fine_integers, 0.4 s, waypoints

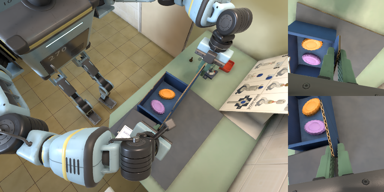R 663 -37 150, -2 61 -79, 100 3 0, 8. L 655 252 174, 1 -20 -98, 100 4 0, 9. Base. Camera 686 -175 672, -25 35 -90, 78 63 3
66307,-3721,14953,-18094,-18718,-6116,837,65519,25206,17450,20732,21541,-2096,865,0,0,0

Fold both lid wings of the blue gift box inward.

65845,-3639,14958,-19055,-18061,-6360,537,65187,25186,17449,19642,22465,-1991,0,8,4,0
